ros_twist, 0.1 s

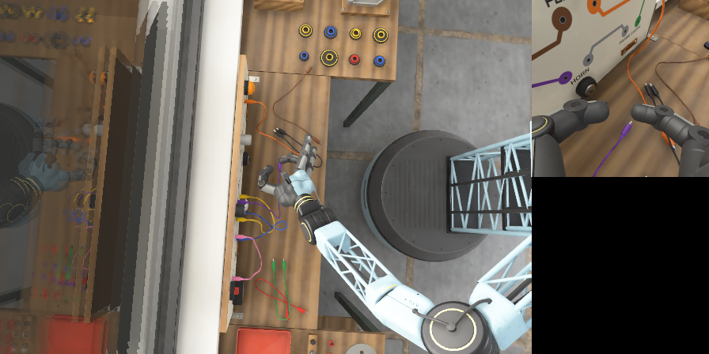R 761 -44 109, 43 -67 -60, -83 -55 2, 24, tips 0 -25 158, 30 124 157, 0 23 160, -30 125 157. Base. Camera 793 118 1467, 0 -9 -100, -100 -3 1

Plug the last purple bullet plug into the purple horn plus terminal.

twist: {linear: {x: -0.003, y: -0.014, z: -0.004}, angular: {x: -0.04, y: 0.05, z: -0.12}}
gripper: {position: 0.025}
thumb: {thumb_x: 0.000, thumb_y: 0.000, thumb_z: 0.000}
index: {index_x: 0.000, index_y: 0.000, index_z: 0.000}
middle: {middle_x: 0.000, middle_y: 0.000, middle_z: 0.000}
ring: {ring_x: 0.000, ring_y: 0.000, ring_z: 0.000}
cmd_vel: {linear: {x: 0.000, y: 0.000}, angular: {z: 0.00}}
